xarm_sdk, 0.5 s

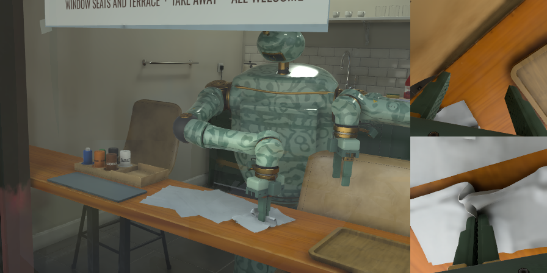R 487 50 13, -1 0 -100, -88 47 0, 2. L 398 246 136, 0 -1 -100, 91 41 -1, 70. Base. Camera 1668 348 474, -91 -38 -19, -39 92 4
right.set_servo_cartesian([486.9, 50.3, 13.3, 179.7, -0.4, -118.2])
right.set_gripper_position(17)
left.set_servo_cartesian([397.7, 246.0, 136.4, -179.7, 0.4, 114.4])
left.set_gripper_position(539)
base.move(0.0, 0.0, 0.0)

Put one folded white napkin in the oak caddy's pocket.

right.set_servo_cartesian([486.3, 50.4, 33.3, 179.7, -0.5, -118.2])
right.set_gripper_position(4)
left.set_servo_cartesian([398.1, 246.0, 136.1, -179.6, 0.4, 114.4])
base.move(0.0, -0.1, 0.0)
